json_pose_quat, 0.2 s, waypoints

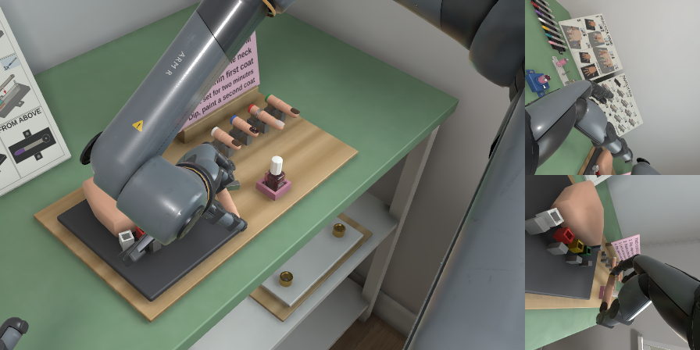R 425 -235 85, -36 -55 -75, 77 -63 9, 50, tips 17 3 124, 28 93 125, 6 45 64, -14 43 57. L 441 168 267, 48 -86 15, -86 -43 28, 96, tips 17 13 122, 29 -106 123, 6 -107 125, -18 -107 121. Base. Camera 133 280 702, 31 -65 -69, -87 -49 8
{"right": {"position": [0.425, -0.235, 0.085], "rotation": [0.189, 0.852, 0.386, -0.300], "gripper": 0.050, "thumb": [0.017, 0.003, 0.124], "index": [0.028, 0.093, 0.125], "middle": [0.006, 0.045, 0.064], "ring": [-0.014, 0.043, 0.057]}, "left": {"position": [0.441, 0.168, 0.267], "rotation": [0.472, 0.605, -0.248, 0.592], "gripper": 0.096, "thumb": [0.017, 0.013, 0.122], "index": [0.029, -0.106, 0.123], "middle": [0.006, -0.107, 0.125], "ring": [-0.018, -0.107, 0.121]}, "base": [0.000, 0.000, 0.000]}

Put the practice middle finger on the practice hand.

{"right": {"position": [0.428, -0.237, 0.092], "rotation": [0.169, 0.872, 0.366, -0.278], "gripper": 0.034, "thumb": [0.019, 0.017, 0.124], "index": [0.027, 0.078, 0.125], "ring": [-0.013, 0.043, 0.057]}}
